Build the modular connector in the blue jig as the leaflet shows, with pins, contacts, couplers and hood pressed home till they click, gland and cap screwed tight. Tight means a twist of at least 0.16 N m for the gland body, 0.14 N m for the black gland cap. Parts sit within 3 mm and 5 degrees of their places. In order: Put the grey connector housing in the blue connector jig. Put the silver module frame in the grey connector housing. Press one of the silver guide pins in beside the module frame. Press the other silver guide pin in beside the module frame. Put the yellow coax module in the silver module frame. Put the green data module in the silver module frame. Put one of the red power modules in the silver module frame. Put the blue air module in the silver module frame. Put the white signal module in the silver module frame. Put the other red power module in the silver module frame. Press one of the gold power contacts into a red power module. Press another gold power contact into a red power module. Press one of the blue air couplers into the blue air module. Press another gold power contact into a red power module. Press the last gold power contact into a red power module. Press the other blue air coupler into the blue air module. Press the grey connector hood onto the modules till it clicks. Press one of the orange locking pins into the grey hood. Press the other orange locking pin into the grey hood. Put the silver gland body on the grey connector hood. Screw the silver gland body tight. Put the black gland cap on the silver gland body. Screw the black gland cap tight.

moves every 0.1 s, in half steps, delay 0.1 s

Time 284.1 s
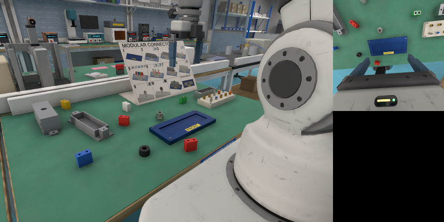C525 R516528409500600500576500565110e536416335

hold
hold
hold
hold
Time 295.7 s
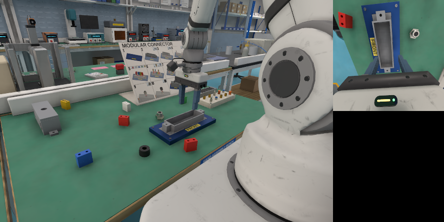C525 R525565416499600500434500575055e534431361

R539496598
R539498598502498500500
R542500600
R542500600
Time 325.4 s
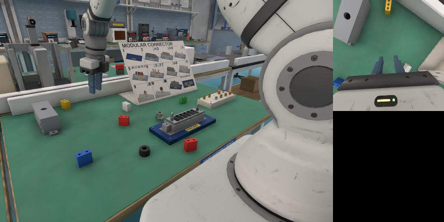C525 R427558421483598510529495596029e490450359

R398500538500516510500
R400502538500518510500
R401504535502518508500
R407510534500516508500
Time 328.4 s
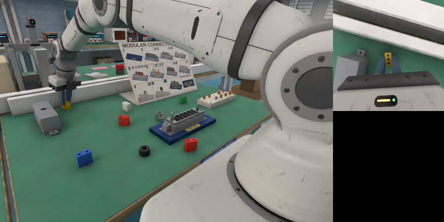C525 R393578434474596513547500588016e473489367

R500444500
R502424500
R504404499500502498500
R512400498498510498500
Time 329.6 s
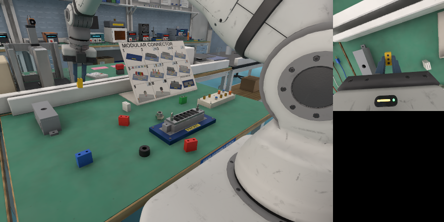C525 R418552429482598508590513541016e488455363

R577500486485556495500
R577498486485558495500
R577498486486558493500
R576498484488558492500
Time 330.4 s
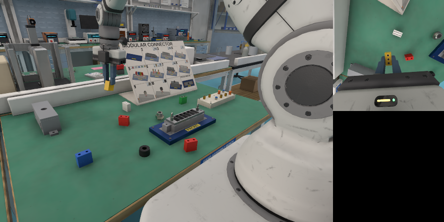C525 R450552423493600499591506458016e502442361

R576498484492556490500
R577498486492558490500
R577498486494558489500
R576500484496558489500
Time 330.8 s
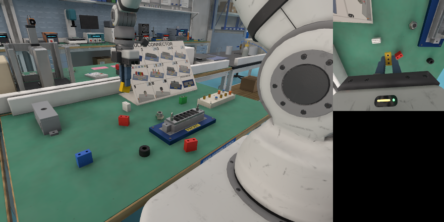C525 R466552420499600494566497425016e508438360

R579500485495558487500
R577498486495558487500
R577498486495558487500
R576498484497556486500
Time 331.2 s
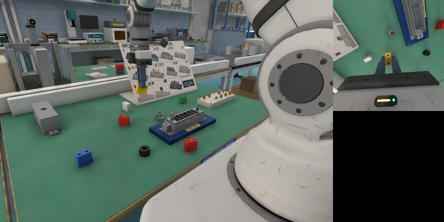C525 R482552416504599490529490405016e515434359

R577500486499556484500
R575500486499558484500
R577498486501558484500
R576498484501556484500
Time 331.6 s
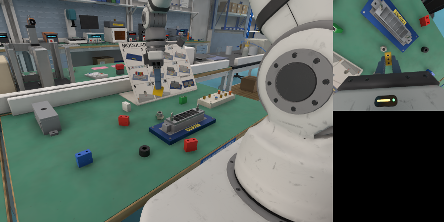C525 R498552413509599486487487402016e521431358

R577498486501556484500
R575500486502556481500
R573504487502554481500
R567510486503550483500
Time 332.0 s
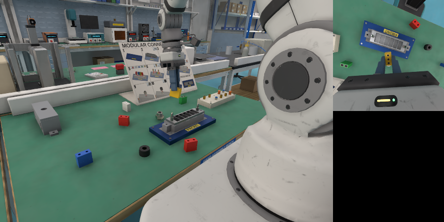C525 R514552410515597482448493415016e527430358

R559524488503542485500
R545538492503532487500
R525542495503518493500
R508536498
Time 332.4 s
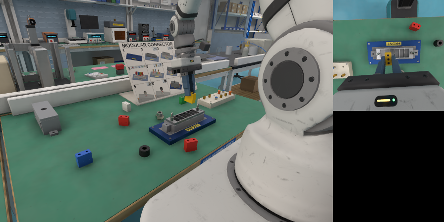C525 R525558408519596479426500433016e529432362

R502518500
R500506500
R500500500500500500500
hold
hold
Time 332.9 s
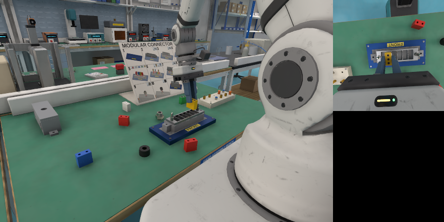C525 R525561408519596479425500434016e529433363

R500504500
R498512498
R498518500
R500520500
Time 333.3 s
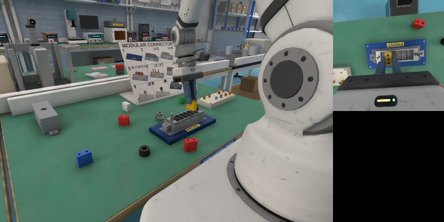C525 R525564408519596479425500434016e528434364

R500520500
R500522498
R500522500
R500522500
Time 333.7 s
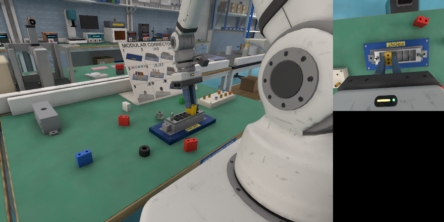C525 R525568408519596479425500434016e528437367

R500518500
R500514500
hold
R500502500
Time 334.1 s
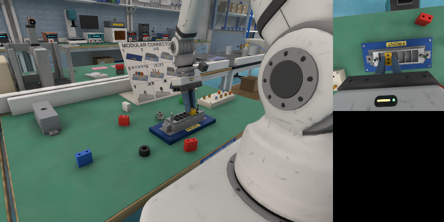C525 R525571408519596479425500434016e527438369

hold
hold
R500502500500500500510
R500502500500500500509
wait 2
R500494500
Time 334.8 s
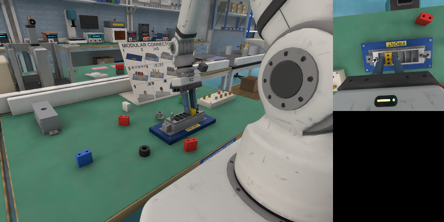C525 R525571408519596479425500434025e527439369

R500486500
R500476500
R500468500
R500460508
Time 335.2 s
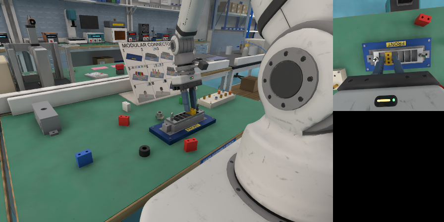C525 R525567408519596479425500434025e528436366

R499452525502500502500
R499454551505500505521
R496468578510500508500
R494486599512502510500
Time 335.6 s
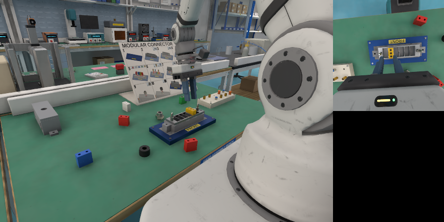C525 R524559415517597482425500434025e530434365

R494496606513502512500
R496500605513502512500
R495500603513500512500
R493504602513500512500
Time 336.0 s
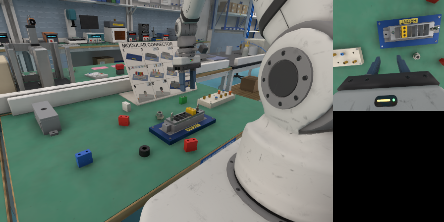C525 R524558437509599490424500435046e532442373

R494508597512500510500
R496518587512502510500
R495530575510502508500
R497542552508500507500
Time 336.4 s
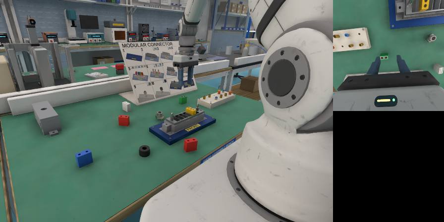C525 R523560456502600498424500435046e533451381

R499554525
R499554506
R500542498
R500524498
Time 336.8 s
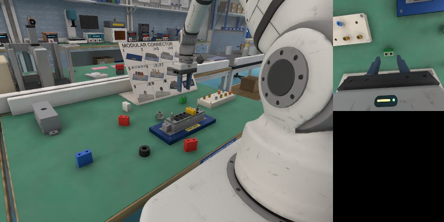C525 R522570461500600500424500435046e533458386

R500510498
hold
hold
hold
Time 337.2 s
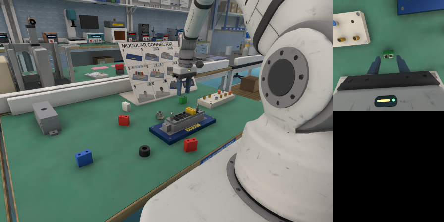C525 R522573461500600501424500435046e533459386

R500504500
R500512500
R500522500
R500528500
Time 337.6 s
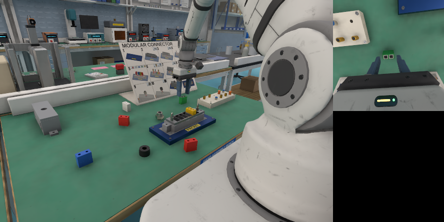C525 R522576461500600500424500435046e533460387

R500524500
R500518500
hold
hold
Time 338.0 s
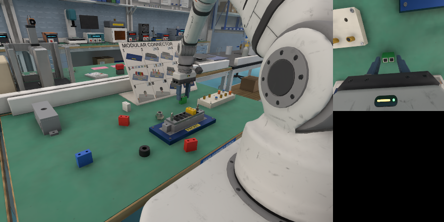C525 R522579461500600500424500435046e533462389

hold
R500500500500500500460
R500500500500500500460
R500500500500500500460
hold
R500498500500500500463
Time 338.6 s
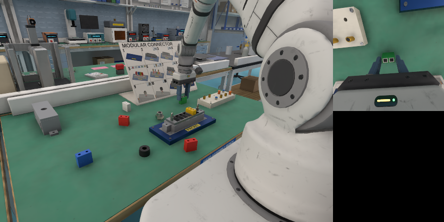C525 R522579461500600501424500435035e533462389

hold
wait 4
R500490500
R500476500
R500452500
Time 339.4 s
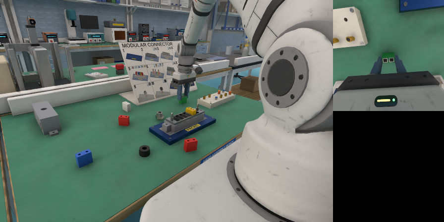C525 R522578461500600501424500435034e533461388

R502432498
R501412494498498498500
R501408487498490498500
R499428465500472500500
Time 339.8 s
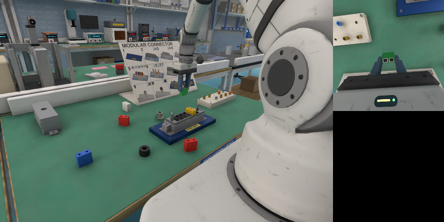C525 R522560460500600500426500433034e533452382

R498460443500454500500
R498482431500446500500
R500492431498444500500
R500496431498444500500
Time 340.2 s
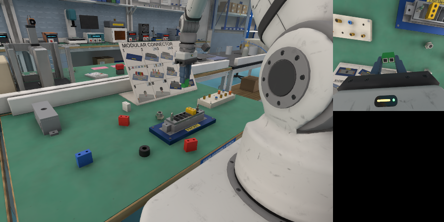C525 R522555449500600501450501413034e534441373

R500498431500444500500
R499498429500444500500
R499498429498444500500
R499500429498444500500
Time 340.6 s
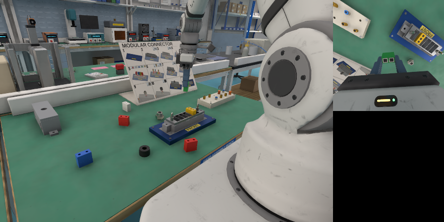C525 R522555434500600501488501401034e534433364

R500500431500444500500
R500500431500444500500
R500498431500446500500
R498502433498448500500
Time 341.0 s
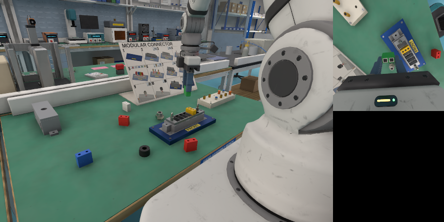C525 R521555420500600501529501404034e534427356

R498506435498448500500
R500518441500452500500
R499526449500460500500
R499530467498476500500
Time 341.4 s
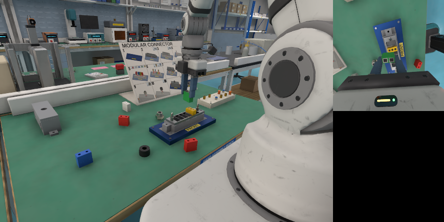C525 R521557407500600501560501420034e533425352

R499528488498490500500
hold
R502506500
hold
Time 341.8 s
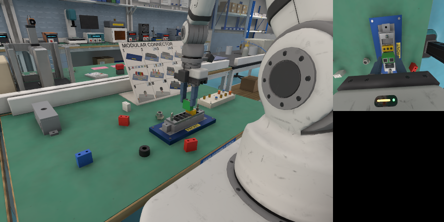C525 R521562404500600500566500425034e533426354

hold
R498506500
R498512500500500502500
R500518500
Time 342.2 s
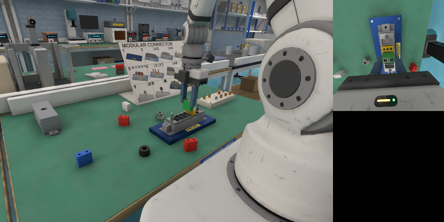C525 R521563404500600500566500425034e533427355

R502520500
R500522498
R500520498
R500520500
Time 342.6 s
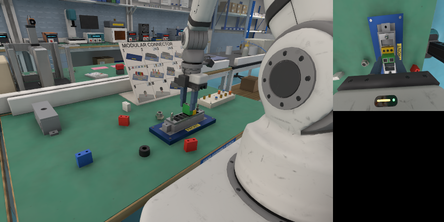C525 R521567404499600500566501425034e532429358

R500522500
R500520500
R500514500
R500508500
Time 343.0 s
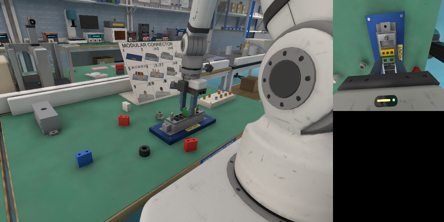C525 R521572404499600500566501425034e531431361

R500502500
hold
hold
R500502500500500500510
R500502500500500500509
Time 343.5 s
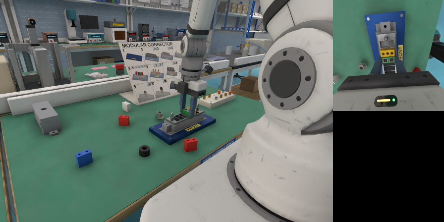C525 R521572404499600500566501425040e531431361

hold
hold
R500494500
R500484500
